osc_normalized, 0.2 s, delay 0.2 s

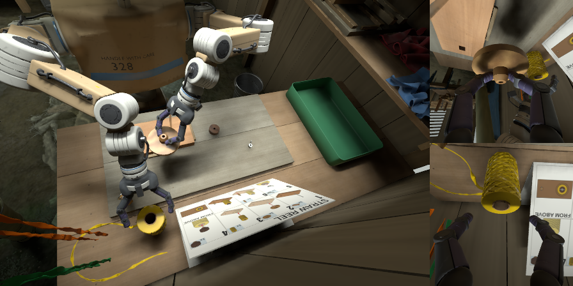R 637 -131 955, 61 -7 -79, 11 99 0, 104, tips 0 -60 146, 0 60 147. L 438 -17 1004, 16 -53 -83, 95 32 -2, 22, tips 0 18 145, 0 -20 146. Base. Camera 743 -82 1558, -36 33 -87, 42 89 16

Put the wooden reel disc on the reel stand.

[0.000, 0.000, 0.000, 0.000, 0.000, 0.000, -0.65, 0.000, 0.000, 0.000, 0.000, 0.000, 0.000, -0.206, 0.115, 0.097, 0.001, -0.018, -0.088, 0.89, 0.000, 0.000, 0.000, 0.000, 0.000, 0.000, 0.000, 0.000, 0.000]
